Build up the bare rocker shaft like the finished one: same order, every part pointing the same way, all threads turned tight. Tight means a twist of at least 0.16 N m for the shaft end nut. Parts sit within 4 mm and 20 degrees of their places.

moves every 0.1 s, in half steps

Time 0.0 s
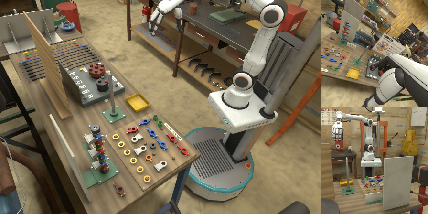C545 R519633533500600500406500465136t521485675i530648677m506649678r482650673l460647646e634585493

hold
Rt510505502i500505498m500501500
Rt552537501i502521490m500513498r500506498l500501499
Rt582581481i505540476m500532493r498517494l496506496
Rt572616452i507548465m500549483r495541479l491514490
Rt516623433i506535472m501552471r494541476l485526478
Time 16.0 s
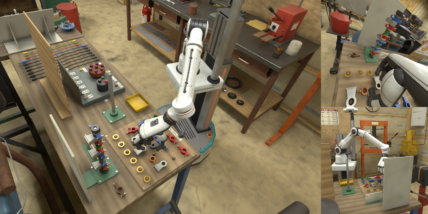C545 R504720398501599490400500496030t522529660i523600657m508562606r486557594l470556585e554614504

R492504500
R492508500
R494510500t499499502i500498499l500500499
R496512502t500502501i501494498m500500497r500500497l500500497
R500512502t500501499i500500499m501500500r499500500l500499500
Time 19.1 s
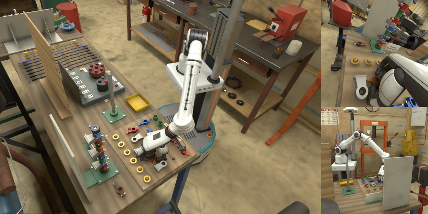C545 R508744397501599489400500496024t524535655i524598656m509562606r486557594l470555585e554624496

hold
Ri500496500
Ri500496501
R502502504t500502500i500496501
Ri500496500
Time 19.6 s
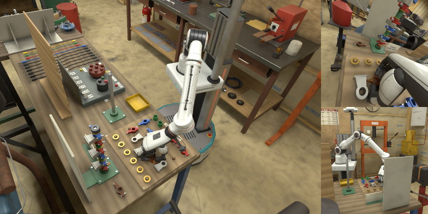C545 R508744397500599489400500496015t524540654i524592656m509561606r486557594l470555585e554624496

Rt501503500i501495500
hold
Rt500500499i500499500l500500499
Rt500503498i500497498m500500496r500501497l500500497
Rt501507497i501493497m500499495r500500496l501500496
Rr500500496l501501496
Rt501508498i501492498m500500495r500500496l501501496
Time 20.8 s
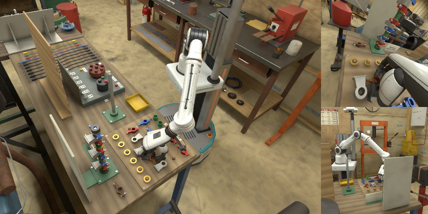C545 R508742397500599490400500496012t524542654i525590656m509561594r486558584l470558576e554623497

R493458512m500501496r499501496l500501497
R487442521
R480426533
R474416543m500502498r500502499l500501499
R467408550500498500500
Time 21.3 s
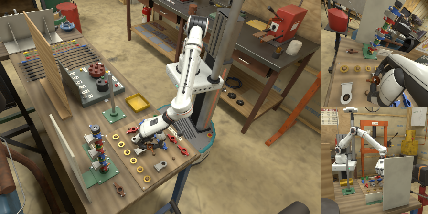C545 R503724405500599489400500496013t524542654i525590656m509563589r486559580l469559573e553612506

R465408554
R463408556502498500500r500502499
R463410556502496500500
R461414558
R459416560502498500500
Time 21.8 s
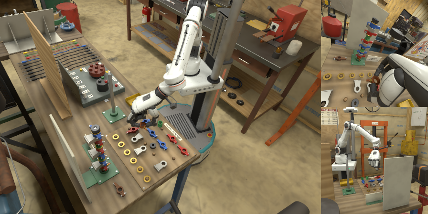C545 R493700420501599489400500493013t524542654i525590656m509564589r486561579l469560572e553598524

R457418562502496500500
R453422562
R451424566500496500500
R449428566500496500500
R445430567502496500500
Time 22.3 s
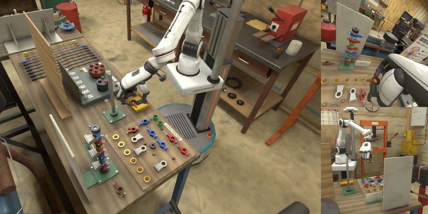C545 R481682435501599489401500489013t524542654i525590656m509564589r486561579l469560572e554590542

R441434569502494500500
R438440571502494500500
R434446573500494502500
R432450573500494502500
R430456573502494500500
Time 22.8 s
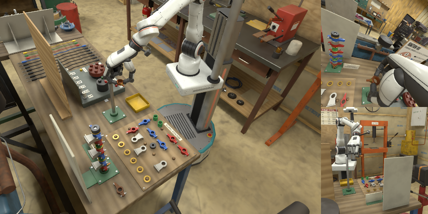C545 R462666456502599490402500482013t524542654i525590656m509564589r486561579l469560572e555587554

R428462573502494500500
R424470576500492502500
R428478581500492502500
R432490585500494502500
R444500577500496502500
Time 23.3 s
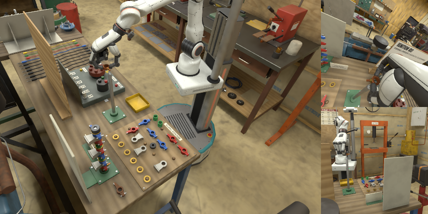C545 R443660476503599490403500475013t524542654i525590656m509564589r486561579l469560572e553586559

R461508562500496502500
R480506541
R493502520
hold
hold
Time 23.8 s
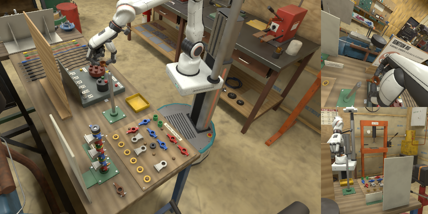C545 R439662483503599490403500474013t524542654i525590656m509564589r486561579l469560572e553586560

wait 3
R502498502
hold
hold
R521496485
R538494468
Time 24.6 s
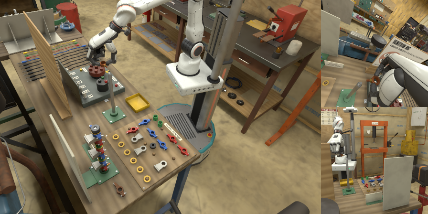C545 R440662482502599490403500474013t524542654i525590656m509564589r486561579l469560572e554586560

R546496458
R542502462
R527512477
R512520493
R504524500
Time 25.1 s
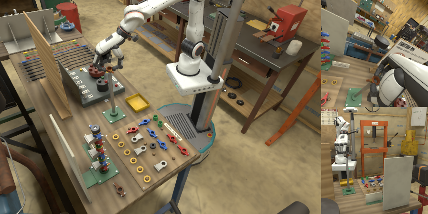C545 R448663474502600490403499474013t524542654i525590656m509564589r486561579l469560572e556586560

R502520502
R502510502
hold
hold
hold
R498508504
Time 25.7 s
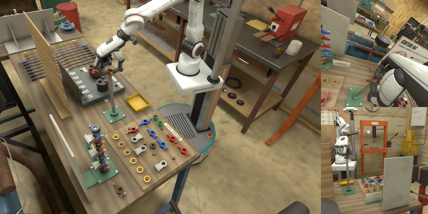C545 R449667474502599490403500474013t524542654i525590656m509564589r486561579l469560572e555586560

R496520506498498498500
R496530506492494496500
R498532504484492495500
R500534506478490495500
R500532506476490493500
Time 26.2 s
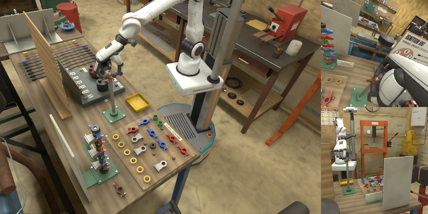C545 R448675474507598481405501468013t524542654i525590656m509564589r486561579l469560572e554586560

R500532506476490493500
R500534504476490491500
R500534506476492491500
R500540506480490493500
R500552504488484495500
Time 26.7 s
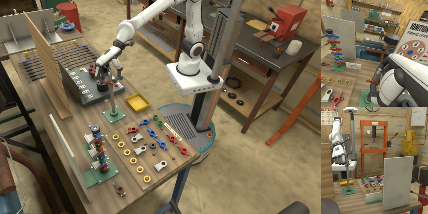C545 R448685473517592464409500459013t524542654i525590656m509564589r486561579l469560572e549587560

R498572504494478498500
R500594504496472498500t501508498i501492496
R500608504498466498500
R500614502498464500500
R500614502498466500500
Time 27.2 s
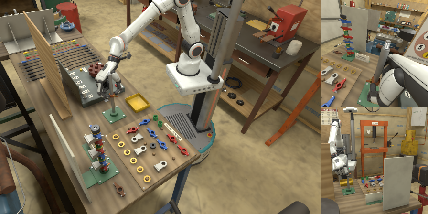C545 R449706473527591467421501438013t525542655i525590656m509564589r486561579l469560572e530594553

R500612502498466500500
R500604502498468500500
R500594502498472500500
R502572502498478500500
R502548504498488500500
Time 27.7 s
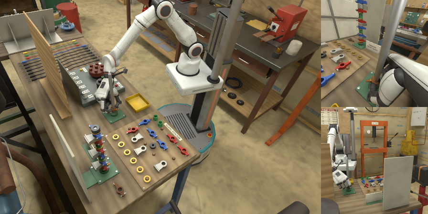C545 R449734473536590476442501418013t525542655i525590656m509564589r486561579l469560572e510608547

R502526504
hold
R500500502500498502500
hold
R502500502500500500500
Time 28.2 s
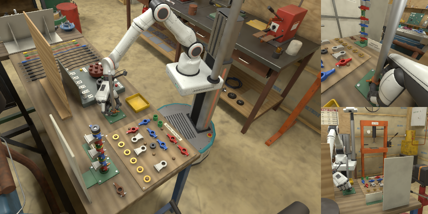C545 R449739473536590477446500416013t526542654i525590656m509564589r486561579l469560572e508610546

Rt500504499i501496499
Rt499500500i500499500
Rt500499500i500501500
Rt500498500i500502500
Rt500498500i500502500
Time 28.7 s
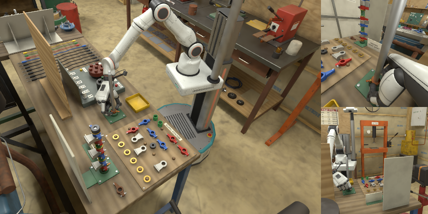C545 R449739473536590477445500416015t526541654i525591656m509564589r486561579l469560572e508610546

Rt499497500i499503500
R502500502t498491502i498508500m500499506r500497504l501497503
Rt497490502i498510500m500499508r500496505l500498504
Rt497491502i498509501m500499508r500497509l501497508
Rt497495500i499504501m500500509r500499505l500500505
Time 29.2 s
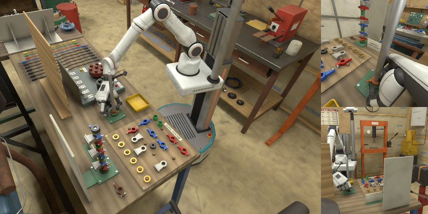C545 R449739474536590477446500416029t523531656i523601656m509563596r486558585l469557577e507610546

R502488502t500502499i500499501m500500508l501499503
R500466502i500497500m500499507r500500503l501500502
R498458502500504500500l501500502
R500466502500508500500r500500503l500500502
R502484502500514500500t500501500r500500503l500500503
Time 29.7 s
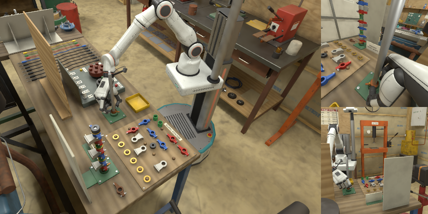C545 R448733474536590476444500417026t523533655i523600657m509562605r486557590l470556581e511607547

R502492502500522500500r500500503
R502496502500528500500
R504498502500530500500l501499501
R504498502500528502500
R504498502500524502500
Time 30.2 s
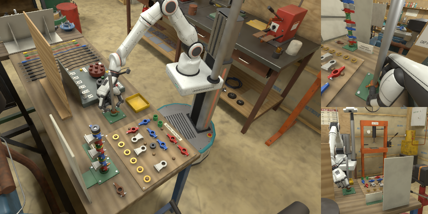C545 R448732473529590467425500434025t523534655i523599656m509561605r486557593l470555584e518602548

R502498504500516500500
hold
hold
R502498500
hold
R502508502
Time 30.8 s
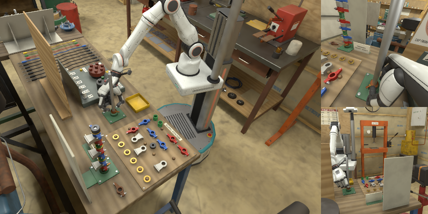C545 R448732473526590465420500440025t523534655i523599656m509561605r486557593l470555585e519601548

R502526502
R502534502
R502528502
R500516502
hold
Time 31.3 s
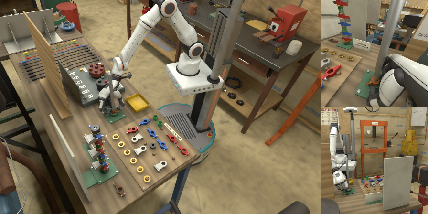C545 R448739473526590465420500439025t523534655i523599656m509561605r486557593l470555585e515604546

hold
hold
Rt501506500i501495500
hold
Ri501495500
Rt500502499i500498499
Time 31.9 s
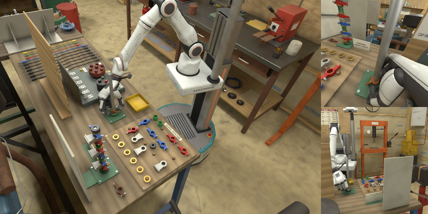C545 R448739474526590465420500440022t523536656i524597657m509561605r486557593l470555585e515604547

Rt501505497i501494497m500500497r500500497l500501497
Rt501509496i501491496m500499495r500500496l501500496
Rr500500496l501501496
Rt501510497i502490497m500500495r500500496l501501496
R502496502500498500500m500500495r500500496l501501496
R502492502r500500496
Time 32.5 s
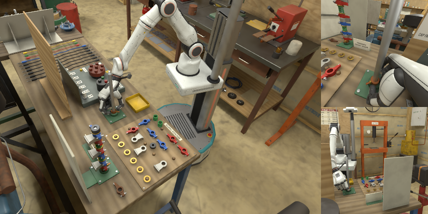C545 R448739474526590466421500439022t524536655i524597657m509561598r486557587l470557578e515604547

R502490500500492500500i501490496m500500496r499501496l500501497
R502490498500482500500m500500496r499501496l500501497
R500492498500474500500
R498496500500470500500t501506499i501495499m500501496r500501497l500501497
R498498502500468500500t500505499i500496500
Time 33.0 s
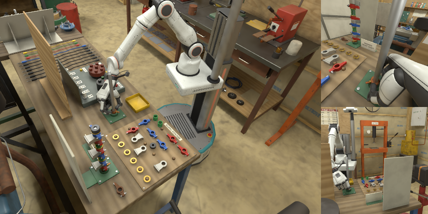C545 R448738473532590471433500426012t525542653i525591654m509561592r486558582l470558574e512606547

R500498502498466500500i501495499r500502498l500501498
R500500500498464500500m500502498l500501499
R500500500500464500500t500507498i501492498r499502499
R500500500500466500500r499502499
R500500500498466498500t500508498
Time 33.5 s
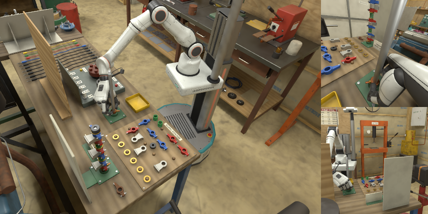C545 R448738474539591484463500407013t525543654i525590656m509564589r485561580l469559572e505613545

R500500500498466498500i501492497
R500502500500466498500
R502502500500468500500
R502502500500472500500
R502504500500480498500
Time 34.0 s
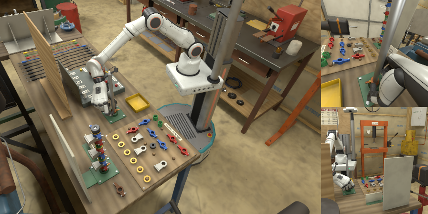C545 R448737474542590496491500400013t525543654i525590656m509564589r485561580l469560572e499622542

R502508500500488498500
R502510500500494500500
hold
hold
R502504500498498500500
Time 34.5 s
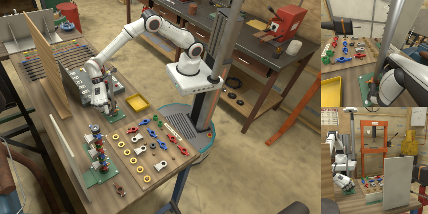C545 R448738474543590498495500400013t525543654i525590656m509564589r485561580l469560572e497624541

R502500500498494500500
R502500500500490500500
R502500500500486500500
R502500500500484500500
R502500500500484498500
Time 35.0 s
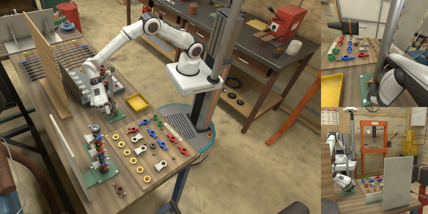C545 R448738474543590503505500400012t525543654i525590656m509564589r485561580l469560572e496627540

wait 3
Rt500504499i501496499
Rt501500500i500499500
Rt500499500i500501500
Rt500498500i500502500
Rt499497500i499503500
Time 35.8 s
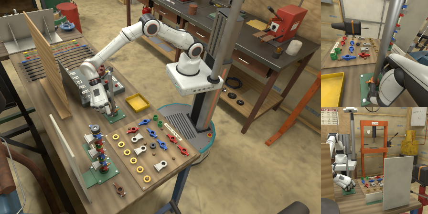C545 R448738474543590505509501400015t525541654i525592656m509564589r485561580l469560572e495629539

Rt499497500i499503500
Rt498494500i499506500m500499506r500497504l501497503
Rt499495500i500504500m500499508r501496505l500498504
Rm500499508r500498509l501497508
Rm500500509r500499506l500500505
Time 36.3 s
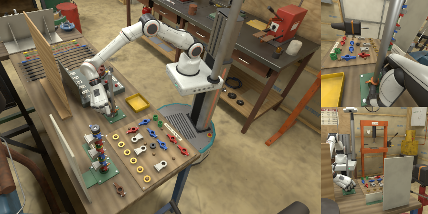C545 R448738474543590504509500400023t524535654i524598656m509563596r486557585l469557577e495629539

R500486502m500500508l501499503
R496464500m500499507r500500503l501500502
R482440495r500500503l501500502
R469424488r500500503l500500502
R461416476r500500503l500500503
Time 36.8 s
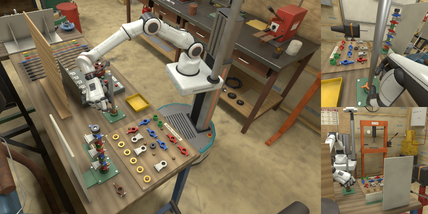C545 R443724472543590504509500400023t524535654i524598656m509561605r486557592l469556582e496627540

R462414458500502500500
R473416443500504502500
R489422429500508502500l501499501
R510432418500512502500
R528446413498516504500
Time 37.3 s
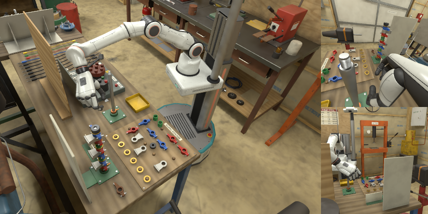C545 R439706456542591502504501400023t524535654i524598656m509561605r486557594l470555585e497630534

R546456412498520506500
R558468415498522506500
R566478417498524506500
R572488419500528506500
R576496422500530506500
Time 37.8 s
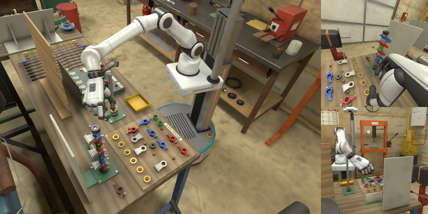C545 R454698433539592494483501401023t524535654i524598656m509561605r486557594l470555585e511616529

R578504424500530508500
R576512424500532508500
R576518424500536508500
R572526427500536508500
R565532431502536508500
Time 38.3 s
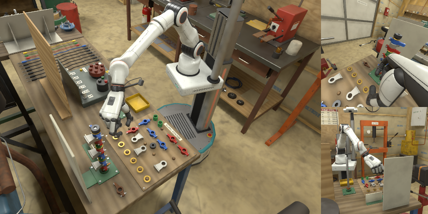C545 R475703409530594485451501413023t524535654i524598656m509561605r486557594l470555585e528606525

R555536441504534508500
R544536452502530506500
R538534460500526506500
R534534466502522506500
R530534467502522506500
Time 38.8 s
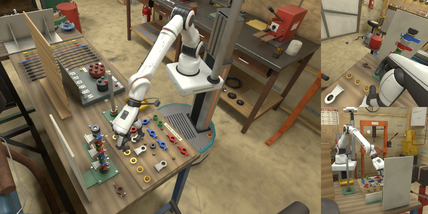C545 R484712397522596481432501426023t524535654i524598656m509561605r486557594l470555585e536607518

R527536471502520504500
R527536471502520504500
R527538471502522504500
R527542473502522504500
R527546475504522504500
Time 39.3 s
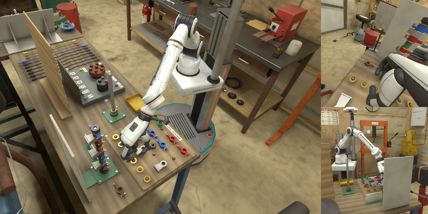C545 R491724388515597480418501443023t524535654i524598656m509561605r486557594l470555585e540613509

R525544475504522504500
R525542479502522502500
R519530487502516502500
R508514496
R502500500
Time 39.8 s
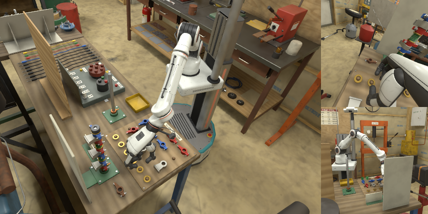C545 R495732383510597480411500454023t524535654i524598656m509561605r486557594l470555585e543620502

hold
hold
R496514496
R492530490
R492538492
R496532498
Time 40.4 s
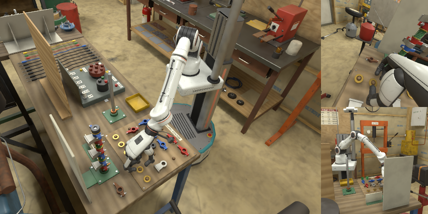C545 R494738381511598481411501454023t524535654i524598656m509561605r486557594l470555585e542624499

R500524502
R502516504
hold
R500500502
hold
hold
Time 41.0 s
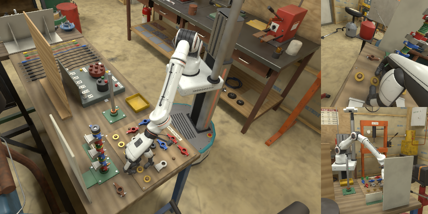C545 R493742381510597480411500454023t524535654i524598656m509561605r486557594l470555585e542626498

R502496502
hold
R502496502
hold
hold
R500496502t500506500i500495500
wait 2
Ri500495500
hold
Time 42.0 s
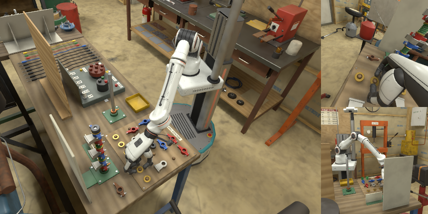C545 R493742381510597480411500454015t524541654i524593656m509561605r486557594l470555585e542626498

Rt500501500i500495500
Rt500499500i500499500
Rt500501499i500498499m500500498r500500498l500501498
Rt501504498i501496497m500499495r500500496l501500496
Rr500500496l501501496
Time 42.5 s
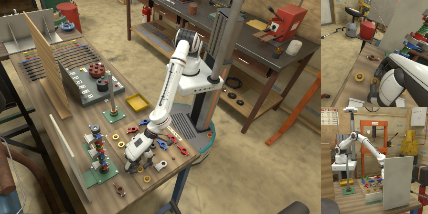C545 R493742381510597480411500454013t524540654i525589656m509561603r486557592l470556583e542626498

R502496502t501506498i501494498m500500495r500500496l501501496
R502492502m500500495r500500496l501501496
R502482502r500500496
R500472504m500500496r500501496l500501497
R498456510500502500500m500500496r500501496l500501497
